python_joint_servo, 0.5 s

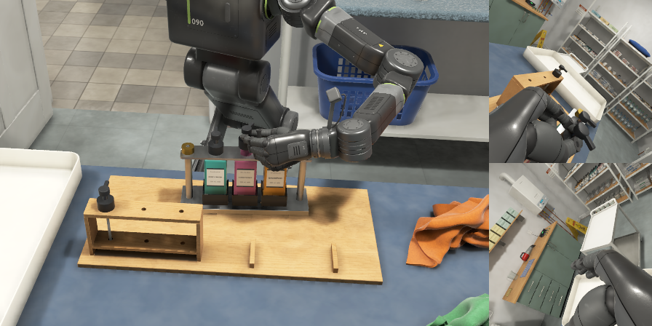R joints 118 50 -67 118 -128 93 -25, 498 -186 536, 83 53 -18, 50 -85 -17, 96, tips 15 -12 123, 21 106 124, 4 106 125, -13 107 122, -28 104 102. L joints 52 67 -51 80 154 -64 -5, 476 281 200, -32 -92 -24, -94 33 -1, 0, tips 16 -37 124, 16 -55 125, 6 -45 62, -10 -43 56, -22 -42 51. Torso joints 295. Base. Camera 1506 694 933, -75 -31 -59, -40 92 3
right.servo_j([2.056, 0.865, -1.176, 2.058, -2.231, 1.625, -0.431])
right.gripper.move(0.096)
right.move_thumb(0.015, -0.012, 0.123)
right.move_index(0.021, 0.106, 0.124)
right.move_middle(0.004, 0.106, 0.125)
right.move_ring(-0.013, 0.107, 0.122)
right.move_little(-0.028, 0.104, 0.102)
left.servo_j([0.915, 1.173, -0.891, 1.397, 2.686, -1.112, -0.080])
left.gripper.move(0.000)
left.move_thumb(0.016, -0.037, 0.124)
left.move_index(0.016, -0.055, 0.125)
left.move_middle(0.006, -0.045, 0.062)
left.move_ring(-0.010, -0.043, 0.056)
left.move_little(-0.022, -0.042, 0.051)
torso.move(0.295)
base.move(0.000, 0.000, 0.000)

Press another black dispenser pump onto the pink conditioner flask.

left.servo_j([0.826, 1.138, -0.791, 1.382, 2.641, -1.128, -0.078])
left.move_thumb(0.019, -0.057, 0.116)
left.move_index(0.020, -0.036, 0.117)
left.move_little(-0.021, -0.042, 0.051)
